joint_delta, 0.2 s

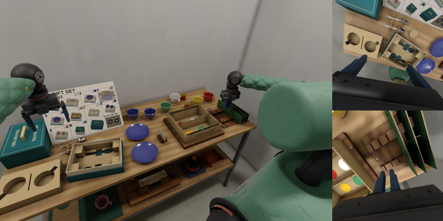R joints 92 81 -90 120 -89 91 -119, 611 -484 125, 0 1 -100, -37 -93 -1, 13. L joints 118 66 -106 101 -77 98 -146, 735 473 296, 0 0 -100, 0 -100 0, 110. Torso joints 572. Base. Camera 46 355 755, 68 -43 -59, -52 -85 2

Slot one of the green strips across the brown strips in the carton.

R488537507484494503305500 L500499500499500500500500 B500500500
